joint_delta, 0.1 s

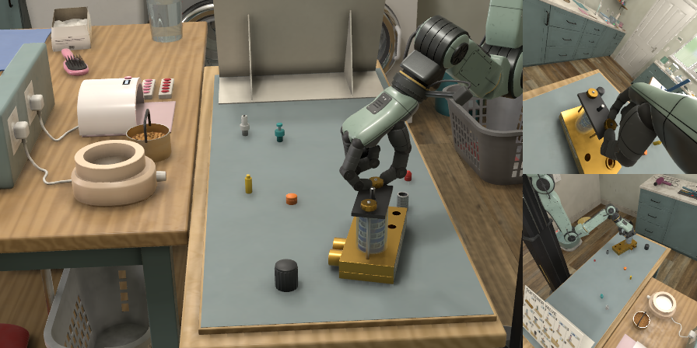R joints -38 5 117 -22 -91 32, 502 258 140, 0 1 -100, 100 0 0, 7, tips 20 36 129, 26 72 131, 8 52 80, -13 49 72. Torso joints 793. Base. Camera 1059 1447 808, -26 -86 -44, -95 31 -3

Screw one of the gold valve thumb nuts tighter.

R500502498500499499493t504516492i501482490m500500497r500501497 B500500500
